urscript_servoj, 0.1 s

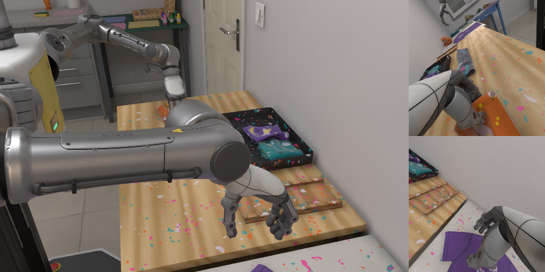R joints 87 110 -94 105 -81 48 -168, 514 -496 981, -8 1 -100, 100 0 -8, 59, tips 12 13 134, 25 88 135, 7 88 135, -11 89 131. L joints 38 84 -49 124 106 -54 -43, 479 321 819, -3 5 -100, -13 99 5, 34, tips 15 -27 134, 25 -76 135, 7 -77 135, -11 -75 132. Torso joints 634. Base. Camera 350 -932 1427, 17 85 -49, 98 -22 -4
servoj([1.5180, 1.9171, -1.6440, 1.8257, -1.4121, 0.8347, -2.9282]) # right
rq_move(111) # right
set_thumb([0.012, 0.013, 0.134]) # right
set_index([0.025, 0.088, 0.135]) # right
set_middle([0.007, 0.088, 0.135]) # right
set_ring([-0.011, 0.089, 0.131]) # right
servoj([0.6687, 1.4737, -0.8478, 2.1688, 1.8447, -0.9437, -0.7501]) # left
rq_move(172) # left
set_thumb([0.015, -0.027, 0.134]) # left
set_index([0.025, -0.076, 0.135]) # left
set_middle([0.007, -0.077, 0.135]) # left
set_ring([-0.011, -0.075, 0.132]) # left
set_torso([0.634])
set_base([0.000, 0.000, 0.0000])

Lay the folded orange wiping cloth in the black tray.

rq_move(110) # right
set_thumb([0.013, 0.013, 0.134]) # right
set_middle([0.007, 0.089, 0.135]) # right
set_ring([-0.011, 0.088, 0.131]) # right
servoj([0.6653, 1.4777, -0.8478, 2.1695, 1.8398, -0.9406, -0.7538]) # left
rq_move(178) # left
set_thumb([0.014, -0.027, 0.134]) # left
set_index([0.025, -0.075, 0.135]) # left
set_ring([-0.011, -0.073, 0.132]) # left
set_base([0.000, 0.000, -0.0001])
